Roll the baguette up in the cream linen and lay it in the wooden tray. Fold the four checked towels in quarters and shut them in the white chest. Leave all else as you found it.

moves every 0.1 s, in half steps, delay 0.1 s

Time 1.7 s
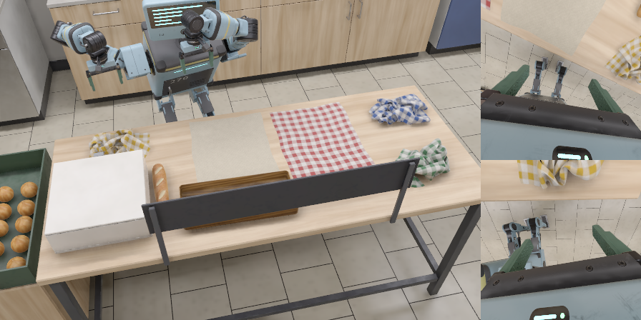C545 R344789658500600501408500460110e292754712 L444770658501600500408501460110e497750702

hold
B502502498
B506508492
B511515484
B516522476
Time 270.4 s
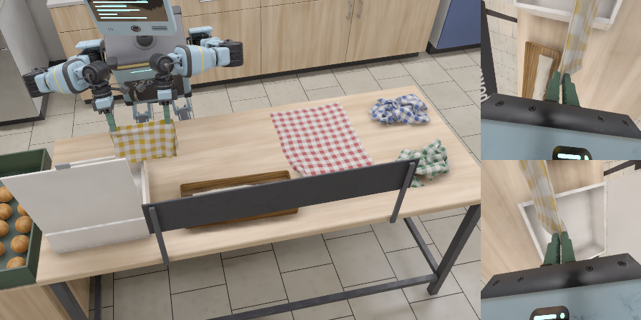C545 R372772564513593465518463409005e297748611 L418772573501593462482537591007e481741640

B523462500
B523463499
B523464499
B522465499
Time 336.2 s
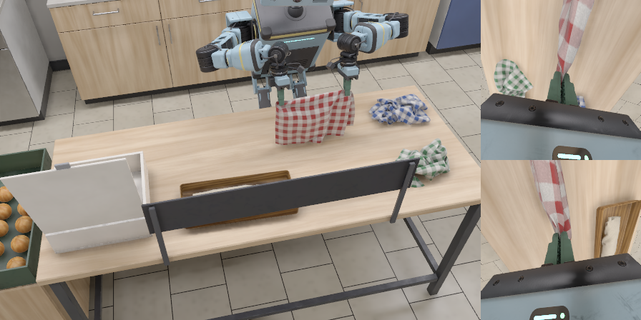C545 R531790621505597476523475406003e457758660 L598791634504597475482525595004e656747696

R507462444490506497500 L523462447490500497500e484482497
R507466444490506497500 L525468447492500498500
R507470440492504500500 L527470445494498498500
R509472438492502500500 L525470443494498498500
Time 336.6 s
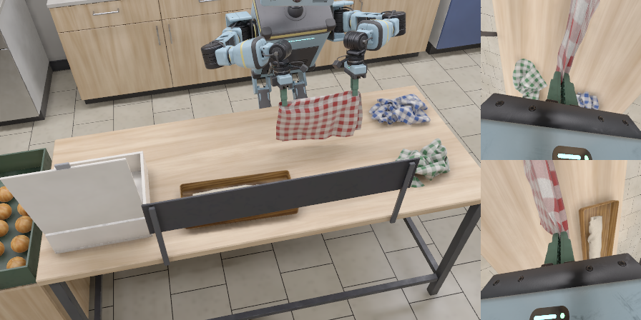C545 R533781608507595469518468407003e463754659 L603781621506595469482532593004e653744694

R507474440492500500500 L525474443492500498500
R503480452492500502500 L522482457492500498500
R500486466492502502500 L518488471494498498500
R495494482 L513494485496498498500
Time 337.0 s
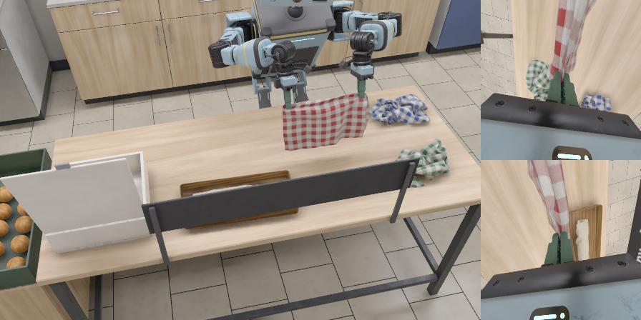C545 R536776597508593465518464409003e470751657 L606776610506593464483536592004e648744692

R492500492
hold
hold
hold
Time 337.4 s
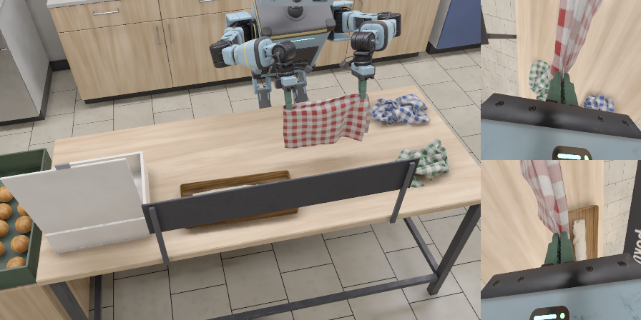C545 R536775595508593463518463409003e472751657 L607776609507593463483537591004e647744691

hold
hold
hold
hold
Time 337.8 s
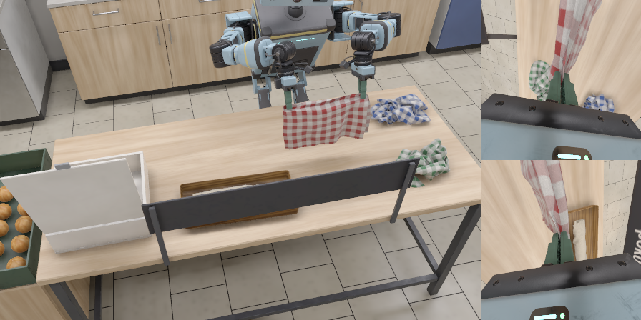C545 R536775595508593463518462409003e472751657 L607776609507593463483538591004e647744691

hold
hold
hold
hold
